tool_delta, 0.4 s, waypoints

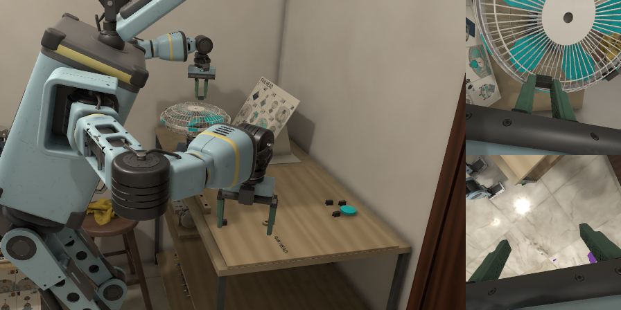R 66 562 969, -1 100 1, 99 1 -16, 104. L -98 528 1961, 1 100 -1, -100 1 0, 23. Base. Camera 754, 3 37 93, 100 -7 0

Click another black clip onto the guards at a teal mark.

R500500500500500500500 L452512522499499501477 B500500500
